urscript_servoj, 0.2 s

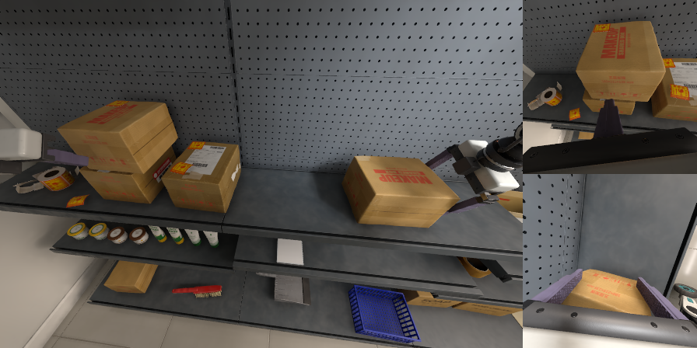R joints 87 68 -86 76 -92 73 97, 567 -488 976, 32 4 -95, -95 0 -32, 128. L joints 69 102 -56 123 -104 62 37, 464 484 1112, 68 13 -72, 18 -98 -1, 0. Torso joints 396. Base. Head 5 41. Camera 154 6 1373, 75 6 -66, 8 -100 0
servoj([1.5271, 1.1819, -1.5051, 1.3234, -1.5971, 1.2672, 1.7004]) # right
rq_move(0) # right
servoj([1.2008, 1.7848, -0.9733, 2.1414, -1.8184, 1.0899, 0.6450]) # left
rq_move(255) # left
set_torso([0.396])
set_base([0.000, 0.000, 0.0000])
set_head([0.0804, 0.7191])

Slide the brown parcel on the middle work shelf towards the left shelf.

servoj([1.5648, 1.1518, -1.5513, 1.3951, -1.5951, 1.2688, 1.7805]) # right
servoj([1.2720, 1.7075, -0.9810, 2.2373, -1.8375, 1.1850, 0.7265]) # left
rq_move(254) # left
set_torso([0.394])
set_head([0.0793, 0.7178])
